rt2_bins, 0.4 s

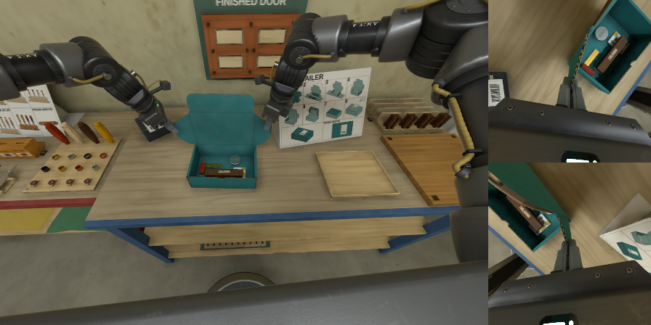R 611 -138 198, 11 18 -98, 84 -55 0, 2. L 646 196 180, 13 -38 -92, -94 -33 0, 2. Base. Camera 125 -7 619, 62 -6 -78, -9 -100 0

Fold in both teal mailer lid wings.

0 118 136 128 128 126 74 255 115 122 128 127 125 183 255 128 128 128
